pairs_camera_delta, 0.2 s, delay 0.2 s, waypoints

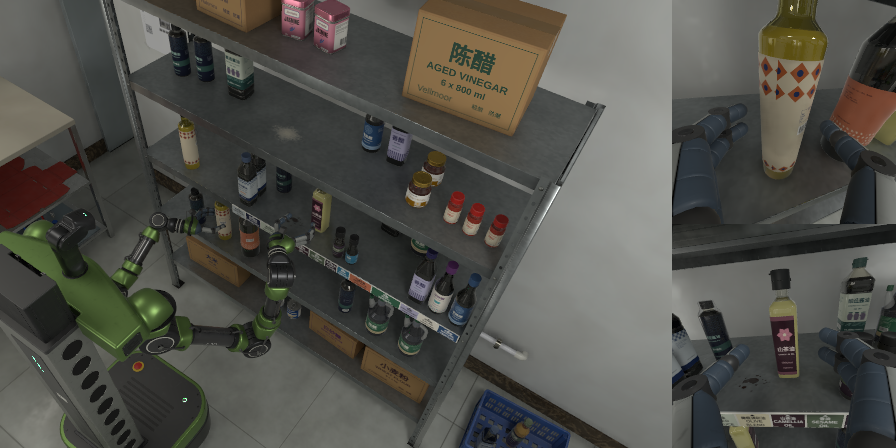R -121 -6 1793, 50 -62 61, 86 42 -29, 76, tips 0 -47 145, 12 46 146, -12 46 146. L -515 -21 2277, 77 -26 59, 59 63 -50, 80, tips 0 49 146, 12 -48 147, -12 -48 147. Base. Camera 2442, 8 -67 -74

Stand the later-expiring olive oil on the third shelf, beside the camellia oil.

R: position x=+0 y=+0 z=+0 grip=+1 thumb thumb_x=+0 thumb_y=+0 thumb_z=+0 index index_x=+0 index_y=+0 index_z=+0 middle middle_x=+0 middle_y=+0 middle_z=+0 | L: position x=+20 y=-10 z=+10 rotation rx=+0.3 ry=-0.3 rz=+0.2 grip=-1 thumb thumb_x=+0 thumb_y=+0 thumb_z=+0 index index_x=+0 index_y=+0 index_z=+0 middle middle_x=+0 middle_y=+0 middle_z=+0 | base forward=+0 left=+0 turn_left=+0.0
